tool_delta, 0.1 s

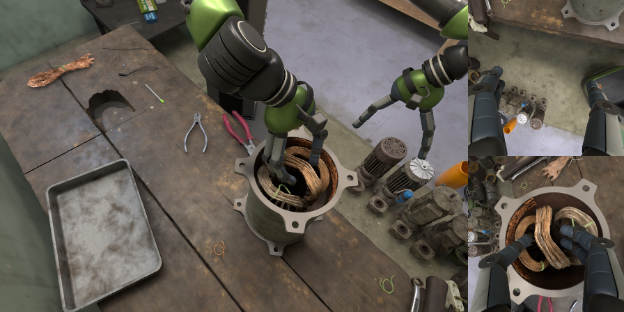R 126 427 226, 29 84 -47, -85 0 -52, 45, tips 0 -32 146, 12 31 147, -12 31 147. L 363 498 343, -11 93 -36, -77 15 62, 126, tips 0 75 145, 12 -74 147, -12 -74 147. Camera 1403, 1 87 50, 100 -1 0

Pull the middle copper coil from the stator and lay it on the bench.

R492501512500500500490t500505500i500494500m500494500 L500500500
